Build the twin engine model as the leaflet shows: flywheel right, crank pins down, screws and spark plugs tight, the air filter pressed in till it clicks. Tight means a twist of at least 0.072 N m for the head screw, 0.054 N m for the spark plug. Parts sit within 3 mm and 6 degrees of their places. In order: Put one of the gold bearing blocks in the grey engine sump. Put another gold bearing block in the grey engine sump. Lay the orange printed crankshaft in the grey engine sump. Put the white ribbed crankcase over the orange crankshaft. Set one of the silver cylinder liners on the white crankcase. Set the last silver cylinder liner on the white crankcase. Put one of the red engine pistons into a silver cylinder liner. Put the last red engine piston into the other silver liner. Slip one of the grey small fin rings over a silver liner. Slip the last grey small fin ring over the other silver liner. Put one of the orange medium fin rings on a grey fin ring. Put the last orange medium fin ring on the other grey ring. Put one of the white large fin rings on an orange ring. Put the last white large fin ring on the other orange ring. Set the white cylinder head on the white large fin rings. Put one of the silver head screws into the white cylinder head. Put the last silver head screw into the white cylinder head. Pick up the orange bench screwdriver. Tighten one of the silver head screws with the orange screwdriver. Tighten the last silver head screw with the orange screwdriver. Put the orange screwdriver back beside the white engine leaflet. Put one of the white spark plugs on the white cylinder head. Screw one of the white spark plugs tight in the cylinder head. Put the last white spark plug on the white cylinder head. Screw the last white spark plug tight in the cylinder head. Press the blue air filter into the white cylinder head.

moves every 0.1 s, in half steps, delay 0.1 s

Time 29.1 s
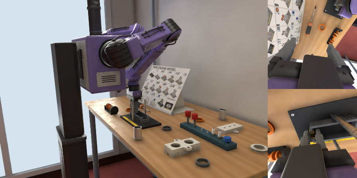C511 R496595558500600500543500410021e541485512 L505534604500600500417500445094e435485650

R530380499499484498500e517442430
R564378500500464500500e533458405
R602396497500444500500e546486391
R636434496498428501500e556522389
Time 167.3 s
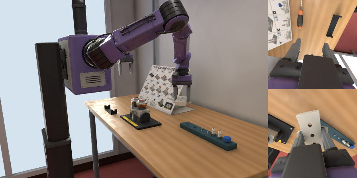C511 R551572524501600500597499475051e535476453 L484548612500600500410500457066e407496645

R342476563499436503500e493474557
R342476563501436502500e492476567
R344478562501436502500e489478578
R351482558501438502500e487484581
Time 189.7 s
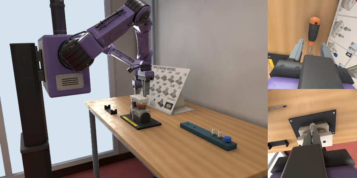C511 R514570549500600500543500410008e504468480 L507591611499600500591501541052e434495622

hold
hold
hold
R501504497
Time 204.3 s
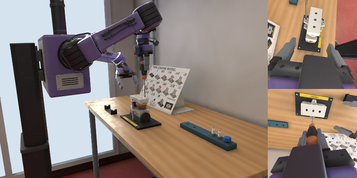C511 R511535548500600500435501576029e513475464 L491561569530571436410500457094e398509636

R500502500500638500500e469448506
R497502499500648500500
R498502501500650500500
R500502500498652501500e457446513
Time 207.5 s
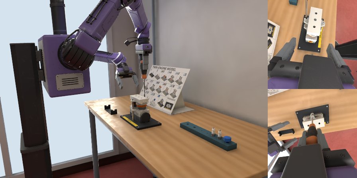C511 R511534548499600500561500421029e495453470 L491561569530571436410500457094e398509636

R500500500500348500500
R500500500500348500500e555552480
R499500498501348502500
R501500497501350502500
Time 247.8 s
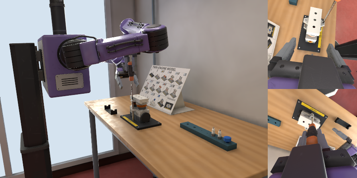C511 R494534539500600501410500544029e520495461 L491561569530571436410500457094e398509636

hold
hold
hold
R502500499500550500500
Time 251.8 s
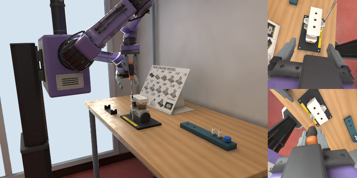C511 R494533539500600500594500533029e507464458 L491561569530571436410500457094e398509636

R500500500500348500500e542568501
R502500499500348500500
R500500500500348500500e535566505
R500500500500348500500
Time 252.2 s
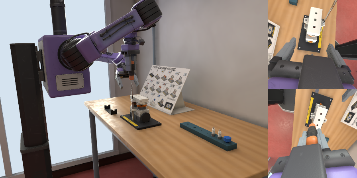C511 R494533539500600500544500590029e514476458 L491561569530571436410500457094e398509636

R500500500500348500500e528568509
R500500500500348500500
R500500500500348500500e524574509
R500500500502348499500
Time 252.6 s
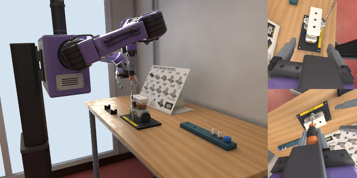C511 R495533539500600500457500590029e518487459 L491561569530571436410500457094e398509636

R500502500502356499500
R500502500500398500500
R500502500500446500500
R500504500
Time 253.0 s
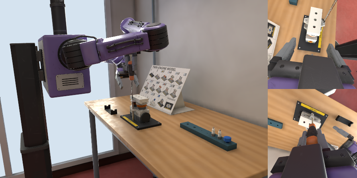C511 R495534539500600500410500544029e520495461 L491561569530571436410500457094e398509636

R498506501
R499506498
R499504498e501508502
hold
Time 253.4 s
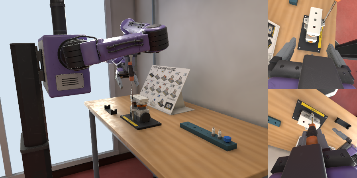C511 R495535539500600501410500544029e520496461 L491561569530571436410500457094e398509636

hold
hold
R500500500500550500500
R500502500500598500500e492456491
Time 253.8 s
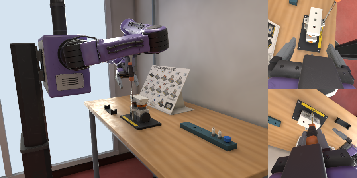C511 R495535539500600501417500555029e520496461 L491561569530571436410500457094e398509636

R500500500500638500500
R500502500500648500500e485440490
R500502500500652500500
R500502500500652500500e479438491
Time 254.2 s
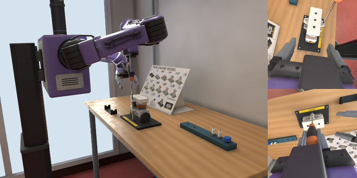C511 R494535539500600500477500597029e518485459 L491561569530571436410500457094e398509636

R500502500500652500500
R500502500500652500500e472436495
R501502502500652500500
R501502502500652500500e465438499
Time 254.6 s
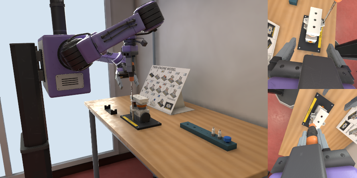C511 R494535539500600500570500572029e513474458 L491561569530571436410500457094e398509636

R501502502500652500500
R500502500500652500500e458438503
R500502500500652500500
R500502500500652500500e451440507
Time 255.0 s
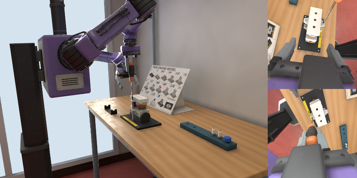C511 R494535539500600500600500502029e506463458 L491561569530571436410500457094e398509636

R500502500500652500500
R500502500500652500500e441442513
R500502500500652500500
R500502500498652501500e430446519
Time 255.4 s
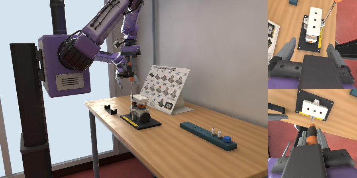C511 R494535539500600501555501417029e496453460 L491561569530571436410500457094e398509636

R500502500498650501500
R500502500498652501500e421454527
R500502500497652499500
R500500500499644498500e419464532
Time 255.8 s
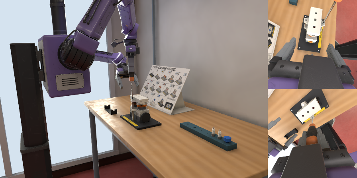C511 R495535540499600501470500405029e483445464 L491561569530571436410499457094e398509636

R499496498499602498500
R499490498499546498500
R499490498499468498500
R500492500500406500500e553520479
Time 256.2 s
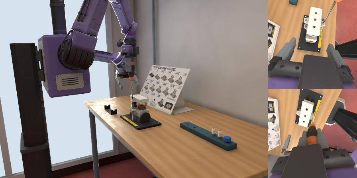C511 R494534539500600500446500416029e477442466 L491561569530571436410500457094e398509636

R500496500500366500500e578534471
R502498499498352501500
R502500499500350500500e582550474
R500500500500350500500
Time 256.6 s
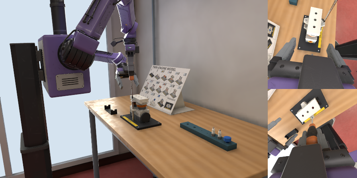C511 R494534539500600500524500403029e490448461 L491561569530571436410500457094e398509636

R500500500500350500500e574558480
R500500500500348500500
R502500499500348500500e566562490
R502500499500348500500
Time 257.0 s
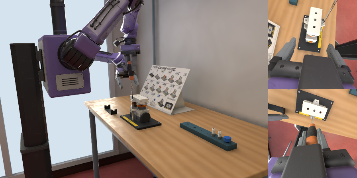C511 R494534539500600500590500457029e501458458 L491561569530571436410500457094e398509636

R500500500500348500500e554564494
R500500500500348500500
R500500500500348500500e546568499
R500500500499348498500
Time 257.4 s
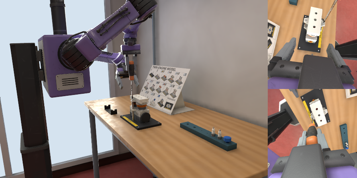C511 R494534539500600500585500553029e510468458 L491561569530571436410500457094e398509636

R500500500500350500500e537568504
R500500500500350500500
R500500500500348500500e531570505
R500500500502348499500
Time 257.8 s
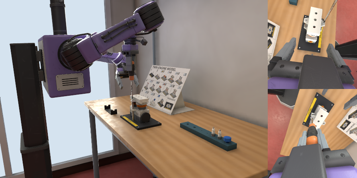C511 R494533539500600500523500597029e516479458 L491561569530571436410500457094e398509636

R500500500502348499500e524568509
R500500500500348500500
R500500500500348500500e518570515
R500500500500356500500
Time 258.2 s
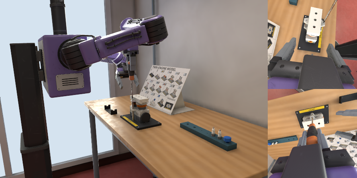C511 R495533539500600500439500579029e519490460 L491561569530571436410500457094e398509636

R500502500500398500500
R500504500500446500500
R497506499
R497506499
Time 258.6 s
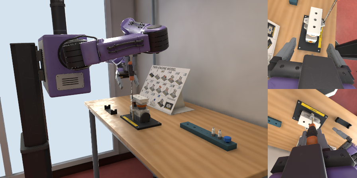C511 R494534539500600500410500544029e521496461 L491561569530571436410500457094e398509636

R500506500
R500504500500500500500
hold
hold
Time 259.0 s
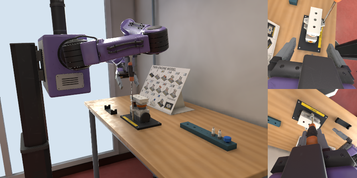C511 R495535540500600500410500544029e521497461 L491561569530571436410500457094e398509636

R499500498500550500500e498486497
R499500498500598500500
R500502500500638500500
R500502500500648500500e484434488
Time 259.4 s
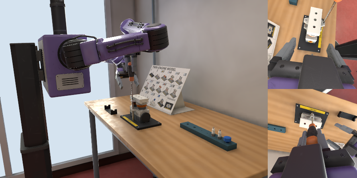C511 R494535539500600501437500578029e520492460 L491561569530571436410500457094e398509636

R500502500498652501500
R500502500498652501500e479436491
R500502500498652501500
R500502500500652500500e474438494
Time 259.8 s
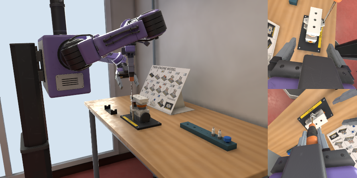C511 R494535539500600500532500595029e516480458 L491561569530571436410500457094e398509636

R500502500500652500500
R500502500500652500500e468440497
R500502500498652501500
R500502500498652501500e460438502
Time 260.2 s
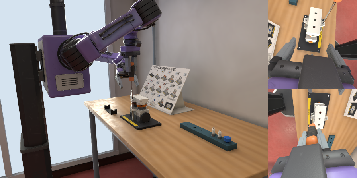C511 R494535539500600500594500535029e511470458 L491561569530571436410500457094e398509636

R500502500498652501500
R500502500500652500500e453440506
R500502500500652500500
R500502500500652500500e442442512
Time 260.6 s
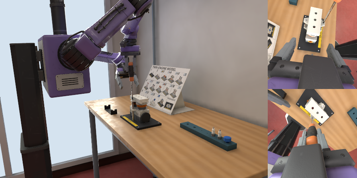C511 R494535539499600500586501449029e503459458 L491561569530571436410500457094e398509636

R500502500498652501500
R500502500498652501500e432446518
R500502500498652501500
R498502501497652499500e424452525
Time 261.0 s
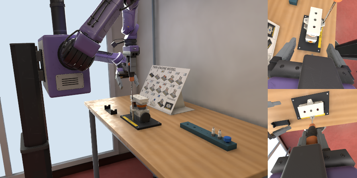C511 R495535539499600501514501401029e491449461 L491561569530571436410500457094e398509636

R498502501499652498500
R498500501499644498500
R500496500500602500500e440474520
R500490500500546500500
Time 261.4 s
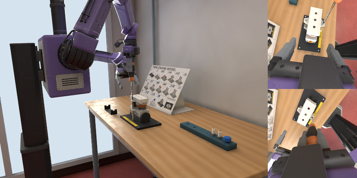C511 R494535540500600501446500416029e478442466 L491561569530571436410500457094e398509636

R499490498500468500500
R499492498500406500500e554522478
R501498497500366500500e578536471
R502498499500352500500
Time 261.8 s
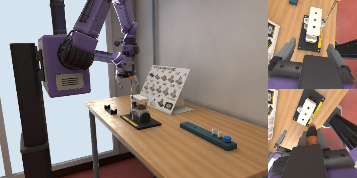C511 R494534539500600500480500402029e484445463 L491561569530571436410500457094e398509636

R503500501500350500500e581550477
R501500502500350500500
R500500500500348500500e573560483
R500500500500348500500
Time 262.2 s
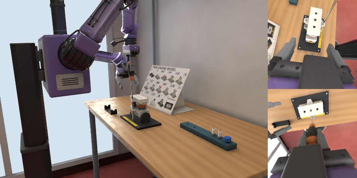C511 R494534539499600500563500422029e497453459 L491561569530571436410500457094e398509636

R502500499500348500500e562564487
R502500499500350500500
R500500500500348500500e554566494
R500500500500348500500
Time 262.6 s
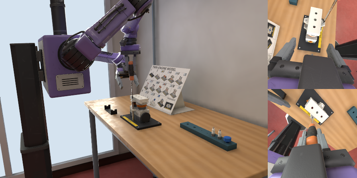C511 R495534539500600500599501511029e507464458 L491561569530571436410500457094e398509636

R500500500500348500500e546566499
R500500500502348499500
R500500500502348499500e536568502
R499500498500348500500
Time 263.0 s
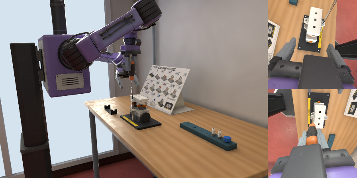C511 R495534539500600500562500578029e514475458 L491561569530571436410500457094e398509636

R500500500500348500500e527566507
R500500500500350500500e526570508
R500500500500348500500
R500500500500348500500e520572514
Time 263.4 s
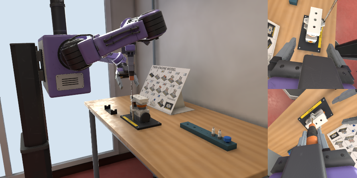C511 R495534539500600500468500595029e518486459 L491561569530571436410500457094e398509636

R500500500500348500500
R498500501500356500500
R500502500502398499500
R500502500502446499500
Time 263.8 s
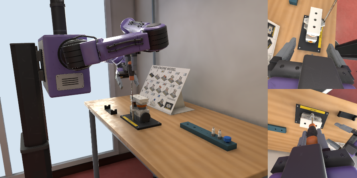C511 R495534540500600500414500551029e520496461 L491561569530571436410500457094e398509636

R499506498
R499506498500496500500
R499506498
R500504500
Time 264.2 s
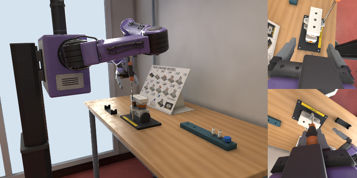C511 R494535539500600501410500544029e521498461 L491561569530571436410500457094e398509636

hold
hold
hold
R500500500499550498500e498482497
R500500500500598500500
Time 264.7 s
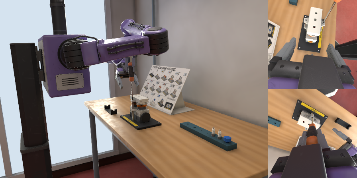C511 R494535539500600501413500549029e521497461 L491561569530571436410500457094e398509636

R500500500500638500500e490444487
R500500500500648500500
R500500500500652500500e483436491
R500500500500652500500
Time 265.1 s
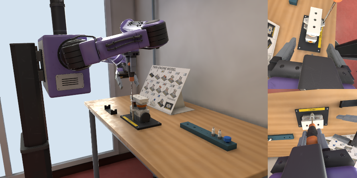C511 R494535539500600500466500594029e519487459 L491561569530571436410500457094e398509636

R500500500500652500500e477436492
R500500500500652500500
R500500500500652500500e470436496
R500500500500652500500
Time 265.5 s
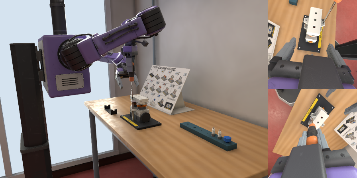C511 R494535539500600500561500579029e514476458 L491561569530571436410500457094e398509636

R500500500500652500500e465438499
R500500500500652500500
R500500500500652500500e458438503
R500500500500652500500
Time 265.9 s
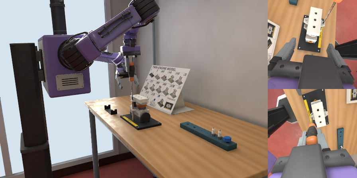C511 R494535539500600500600500502029e508465458 L491561569530571436410500457094e398509636

R500500500500650500500e448440507
R500500500500652500500
R500500500500652500500e439442514
R500500500500652500500
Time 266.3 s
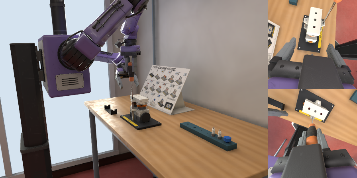C511 R494535539500600500565501424029e498455459 L491561569530571436410500457094e398509636

R500500500500652500500e430448519
R500500500500652500500
R500500500500652500500e421456527
R500500500499644498500
